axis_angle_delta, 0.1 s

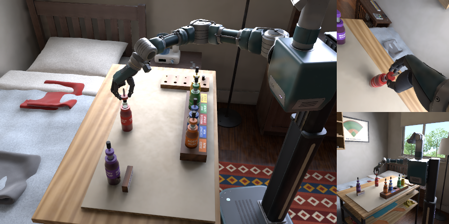R 680 -180 204, 0 0 -100, 99 16 0, 23, tips 15 27 124, 24 65 125, 6 66 125, -10 43 56, -22 42 51. Base. Camera 630 845 934, -11 -77 -63, -99 13 2

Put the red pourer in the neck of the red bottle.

position: 0.0 0.0 -1.3; rotation: 0.22 -0.95 0.23 0.1; gripper: 0.8; thumb: 0.1 0.8 -0.2; index: -0.1 -0.4 -0.1; middle: 0.0 -0.3 -0.1; ring: 0.0 0.0 0.0; little: 0.0 0.0 0.0
base: 0.0 0.0 0.0
